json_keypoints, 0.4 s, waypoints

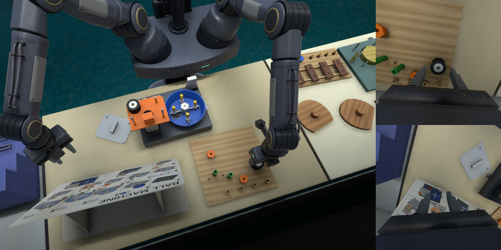R 455 -502 183, 0 0 -100, -49 87 0, 41. L 619 132 64, 0 0 -100, 1 100 0, 59. Base. Camera 781 -185 913, -40 11 -91, 27 96 0
{"right": {"points": [455.0, -502.0, 303.4, 469.8, -528.1, 183.3, 440.2, -475.2, 183.5]}, "left": {"points": [618.8, 132.2, 183.9, 619.0, 171.3, 63.8, 618.4, 92.5, 64.0]}, "base": [0.0, 0.0, 0.000]}

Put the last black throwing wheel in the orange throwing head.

{"right": {"points": [455.2, -501.8, 303.3, 469.9, -527.9, 183.3, 440.3, -475.0, 183.4]}, "left": {"points": [619.3, 132.4, 173.4, 619.5, 171.4, 53.3, 618.9, 92.7, 53.5]}}
